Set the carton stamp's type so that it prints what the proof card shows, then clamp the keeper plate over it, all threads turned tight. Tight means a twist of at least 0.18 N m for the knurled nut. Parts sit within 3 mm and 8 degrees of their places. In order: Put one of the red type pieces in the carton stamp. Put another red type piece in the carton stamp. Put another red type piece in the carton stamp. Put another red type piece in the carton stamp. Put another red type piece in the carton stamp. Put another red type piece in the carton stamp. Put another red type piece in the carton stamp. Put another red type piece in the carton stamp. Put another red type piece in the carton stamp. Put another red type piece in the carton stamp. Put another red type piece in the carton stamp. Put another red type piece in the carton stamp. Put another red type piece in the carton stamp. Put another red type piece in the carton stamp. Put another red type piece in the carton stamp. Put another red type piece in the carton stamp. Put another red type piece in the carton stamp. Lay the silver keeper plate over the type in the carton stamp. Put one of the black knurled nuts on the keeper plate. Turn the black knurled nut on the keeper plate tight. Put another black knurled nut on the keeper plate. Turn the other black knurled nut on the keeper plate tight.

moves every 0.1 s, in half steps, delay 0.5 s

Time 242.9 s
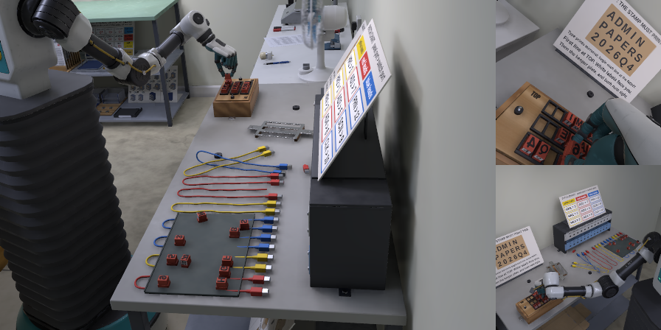C528 R472651709501600500599499485007t515531624i515561625m507545563r490543555l478542550e397625653

hold
hold
hold
R493512505
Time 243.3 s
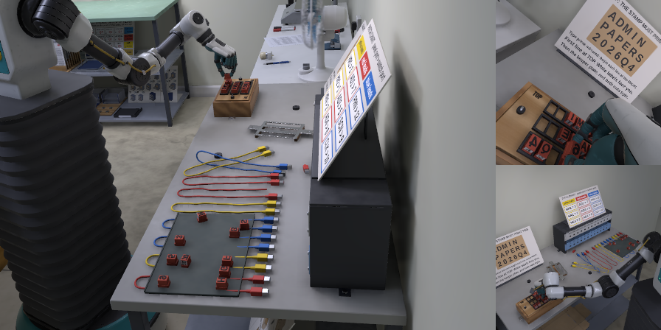C528 R472651708500600500599500485007t515531624i515561625m507545563r490543555l478542550e396625654

R490528512500500497500
R491536511
R496530505
R498516499
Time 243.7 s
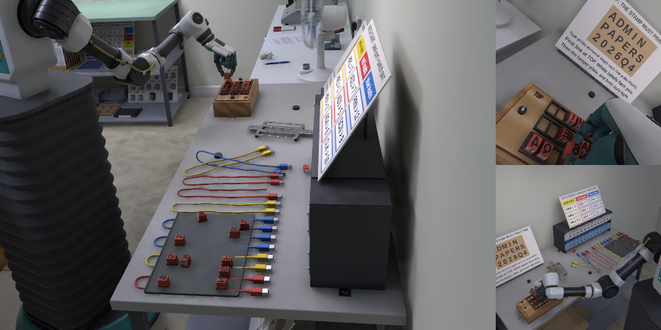C528 R472651709500600500599500485007t515531624i515561625m507545563r490543555l478542550e396625654

hold
hold
hold
hold
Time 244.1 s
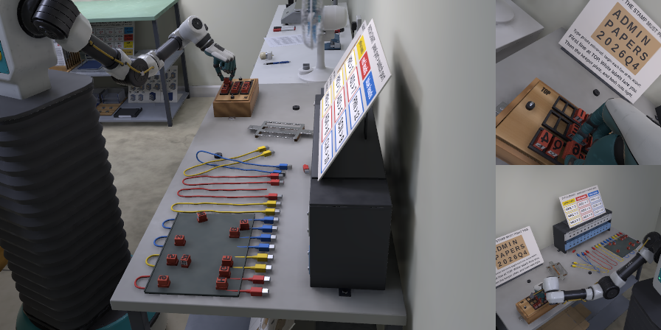C528 R471657711501600500599499485007t515531624i515561625m507545563r490543555l478542550e394626654

hold
R497498500500502500500
hold
R496502499
R496504499499500502500
R496508499
R497506500
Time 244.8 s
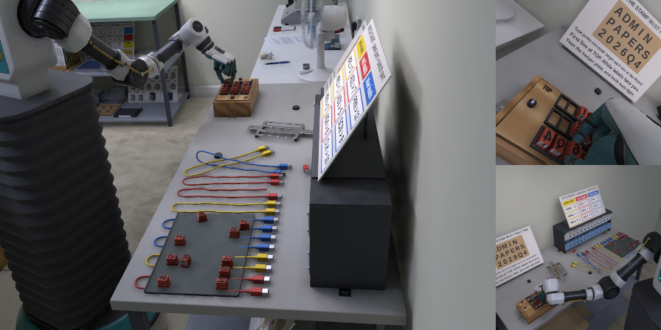C528 R471658711502600500599498485007t515531624i515561625m507545563r490543555l478542550e394626654

hold
hold
hold
Rt501504499i501496499
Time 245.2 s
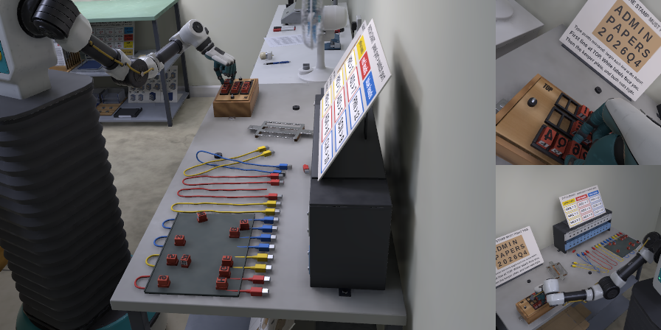C528 R471659711501600500599499484007t515531624i515561625m507545563r490543555l478542550e394626654

Rt500499500i500499500
Rt500498500i500502500
Rt500497500i500503500
hold
